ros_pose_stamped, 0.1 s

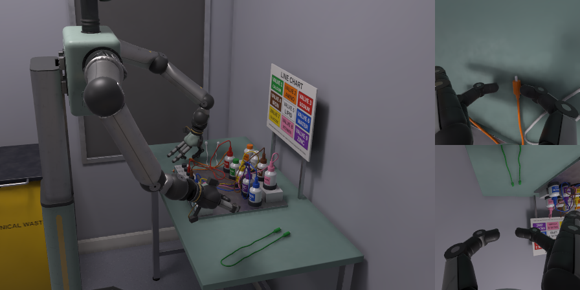R 422 -505 228, 86 20 -47, -23 97 -1, 24, tips 0 -22 129, 23 99 132, 0 20 131, -23 102 129. L 496 314 16, -22 15 -96, 94 30 -17, 33, tips 0 29 128, 23 -102 130, 0 -22 131, -23 -100 132. Base. Camera -69 -1764 993, 30 87 -39, 95 -31 3
right_pose: {position: {x: 0.4222, y: -0.5054, z: 0.2279}, orientation: {x: -0.102, y: 0.852, z: 0.057, w: 0.511}}
right_gripper: {position: 0.0239}
right_thumb: {thumb_x: 0.0000, thumb_y: -0.0216, thumb_z: 0.1287}
right_index: {index_x: 0.0230, index_y: 0.0992, index_z: 0.1322}
right_middle: {middle_x: 0.0000, middle_y: 0.0200, middle_z: 0.1309}
right_ring: {ring_x: -0.0230, ring_y: 0.1024, ring_z: 0.1293}
left_pose: {position: {x: 0.4963, y: 0.3143, z: 0.0155}, orientation: {x: -0.591, y: -0.795, z: 0.007, w: 0.136}}
left_gripper: {position: 0.0332}
left_thumb: {thumb_x: 0.0000, thumb_y: 0.0291, thumb_z: 0.1281}
left_index: {index_x: 0.0230, index_y: -0.1023, index_z: 0.1296}
left_middle: {middle_x: 0.0000, middle_y: -0.0217, middle_z: 0.1305}
left_ring: {ring_x: -0.0230, ring_y: -0.1000, ring_z: 0.1316}
base: {forward: 0.0000, left: 0.0000, turn_left: 0.000}

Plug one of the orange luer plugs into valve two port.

right_pose: {position: {x: 0.4222, y: -0.5051, z: 0.2276}, orientation: {x: -0.103, y: 0.852, z: 0.057, w: 0.511}}
right_gripper: {position: 0.0238}
right_thumb: {thumb_x: 0.0000, thumb_y: -0.0214, thumb_z: 0.1287}
right_index: {index_x: 0.0230, index_y: 0.1033, index_z: 0.1282}
right_middle: {middle_x: 0.0000, middle_y: 0.0201, middle_z: 0.1308}
right_ring: {ring_x: -0.0230, ring_y: 0.1015, ring_z: 0.1296}
left_pose: {position: {x: 0.4964, y: 0.3168, z: 0.0137}, orientation: {x: -0.590, y: -0.796, z: 0.007, w: 0.136}}
left_gripper: {position: 0.0267}
left_thumb: {thumb_x: 0.0000, thumb_y: 0.0241, thumb_z: 0.1291}
left_index: {index_x: 0.0230, index_y: -0.1030, index_z: 0.1289}
left_middle: {middle_x: 0.0000, middle_y: -0.0196, middle_z: 0.1305}
left_ring: {ring_x: -0.0230, ring_y: -0.1032, ring_z: 0.1284}
base: {forward: 0.0001, left: 0.0000, turn_left: 0.000}
